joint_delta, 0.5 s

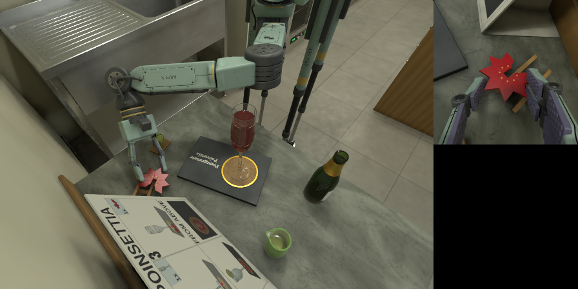R joints -29 102 95 86 118 101 -131, 878 -3 902, 40 56 -73, 91 -31 26, 57. Torso joints 608. Base. Camera 1016 352 1434, -47 -38 -80, -59 80 -4

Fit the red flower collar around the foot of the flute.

R393532463655471526494490 B500500500
